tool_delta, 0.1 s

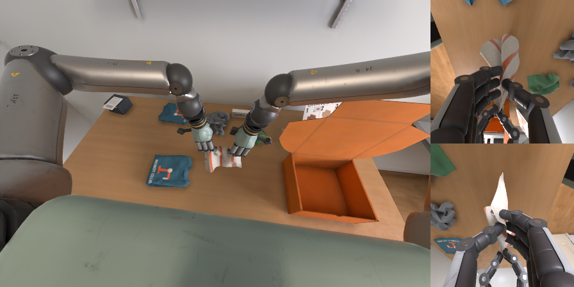R 79 524 304, -25 97 2, -12 -1 -99, 0, tips 0 -6 143, 23 4 145, 0 12 147, -23 6 145. L -25 522 323, 23 97 -3, 12 0 99, 1, tips 0 8 144, 23 -8 146, 0 -11 146, -23 -8 146. Base. Head 7 57. Camera 1566, -1 84 54, 100 1 0

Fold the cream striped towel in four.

R495500501500500500500t500504498i500500500m500493498r500500500 L505501499500499500499t500498499i500500499m500502499r500501499 B499540501 E500500
